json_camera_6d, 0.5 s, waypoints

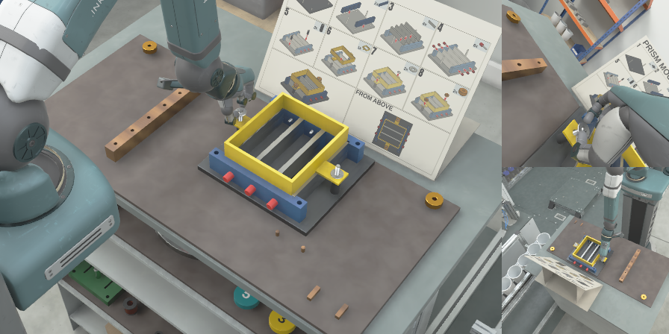R -18 -101 1435, 13 67 73, 45 -70 56, 8, tips 17 30 107, 18 62 108, 7 45 64. Base. Camera 1079, 0 -67 -74
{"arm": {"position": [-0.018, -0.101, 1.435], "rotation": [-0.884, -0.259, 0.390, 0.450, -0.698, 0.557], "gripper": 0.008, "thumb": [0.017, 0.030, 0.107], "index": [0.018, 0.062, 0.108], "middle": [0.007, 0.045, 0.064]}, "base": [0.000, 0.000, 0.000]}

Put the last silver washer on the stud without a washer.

{"arm": {"position": [-0.017, -0.099, 1.437], "rotation": [-0.883, -0.259, 0.392, 0.451, -0.698, 0.556], "gripper": 0.000, "thumb": [0.017, 0.033, 0.106], "index": [0.019, 0.056, 0.105], "middle": [0.007, 0.045, 0.064]}, "base": [0.000, 0.000, 0.000]}
